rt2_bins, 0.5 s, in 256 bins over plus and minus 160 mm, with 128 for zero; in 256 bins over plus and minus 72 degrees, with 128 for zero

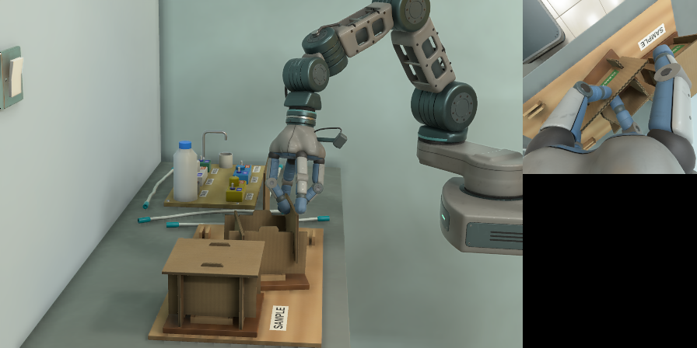R 483 244 148, 6 31 -95, 96 24 14, 0, tips 0 -9 156, 98 0 156, 0 9 157, -97 0 156. Base. Camera 332 1872 651, 12 -96 -26, -99 -13 1

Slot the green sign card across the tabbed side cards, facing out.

0 130 129 108 127 130 128 255 128 128 128 128 128 128 128 128 128 128 128 128 128 128 128
